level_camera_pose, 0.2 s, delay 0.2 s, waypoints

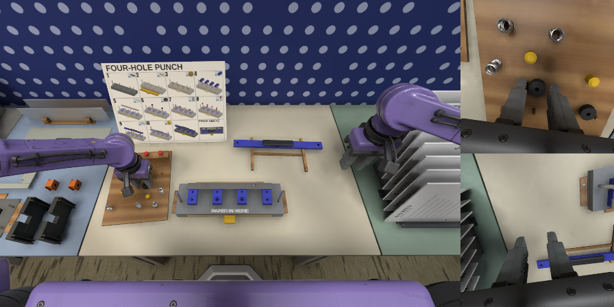R 323 500 290, 0 100 0, -100 0 0, 29. L -297 684 318, 0 100 0, -100 0 0, 31. Base. Head 0 57. Camera 717, 0 84 54, 100 0 0
R581625322500600500400500500029 L426671330500600500400500500031 B500500500 E500500

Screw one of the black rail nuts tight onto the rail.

R581625322500600500400500499030 L426674329500600500400500500031 B499500500
